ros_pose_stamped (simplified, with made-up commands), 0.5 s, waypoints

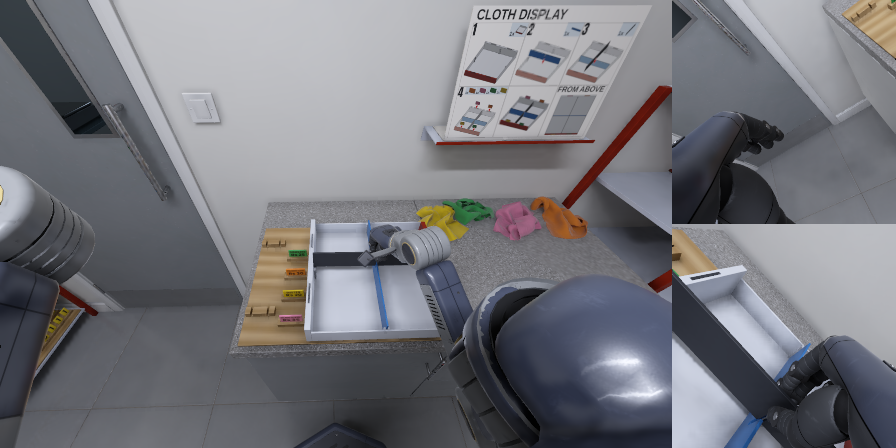R 436 -326 110, 13 -5 -99, 98 -17 13, 0, tips 16 39 123, 21 53 125, 5 50 125, -13 46 122, -28 49 109. L 357 383 264, 0 0 -100, -94 34 0, 96, tips 15 12 123, 21 -106 124, 4 -106 125, -13 -107 122, -28 -104 102. Base. Head -26 44. Camera 106 -37 646, 64 -32 -70, -44 -90 0
right_pose: {position: {x: 0.4358, y: -0.3260, z: 0.1103}, orientation: {x: 0.764, y: 0.642, z: 0.033, w: 0.060}}
right_gripper: {position: 0.0000}
right_thumb: {thumb_x: 0.0158, thumb_y: 0.0391, thumb_z: 0.1233}
right_index: {index_x: 0.0212, index_y: 0.0533, index_z: 0.1254}
right_middle: {middle_x: 0.0047, middle_y: 0.0500, middle_z: 0.1254}
right_ring: {ring_x: -0.0125, ring_y: 0.0464, ring_z: 0.1216}
right_little: {little_x: -0.0278, little_y: 0.0494, little_z: 0.1088}
left_pose: {position: {x: 0.3569, y: 0.3826, z: 0.2635}, orientation: {x: 0.575, y: -0.818, z: 0.000, w: 0.003}}
left_gripper: {position: 0.0960}
left_thumb: {thumb_x: 0.0151, thumb_y: 0.0120, thumb_z: 0.1231}
left_index: {index_x: 0.0211, index_y: -0.1057, index_z: 0.1242}
left_middle: {middle_x: 0.0040, middle_y: -0.1062, middle_z: 0.1253}
left_ring: {ring_x: -0.0125, ring_y: -0.1069, ring_z: 0.1215}
left_little: {little_x: -0.0281, little_y: -0.1044, little_z: 0.1022}
base: {forward: 0.0000, left: 0.0000, turn_left: 0.000}
head: {pan: -0.459, tilt: 0.772}

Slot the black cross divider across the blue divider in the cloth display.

right_pose: {position: {x: 0.4365, y: -0.3258, z: 0.1071}, orientation: {x: 0.763, y: 0.643, z: 0.032, w: 0.061}}
right_gripper: {position: 0.0003}
right_thumb: {thumb_x: 0.0146, thumb_y: 0.0694, thumb_z: 0.1081}
right_index: {index_x: 0.0189, index_y: 0.0305, index_z: 0.1134}
right_middle: {middle_x: 0.0049, middle_y: 0.0429, middle_z: 0.1218}
right_ring: {ring_x: -0.0115, ring_y: 0.0422, ring_z: 0.1193}
right_little: {little_x: -0.0277, little_y: 0.0494, little_z: 0.1088}
left_pose: {position: {x: 0.3569, y: 0.3830, z: 0.2634}, orientation: {x: 0.575, y: -0.818, z: 0.000, w: 0.003}}
base: {forward: 0.0001, left: 0.0000, turn_left: 0.000}
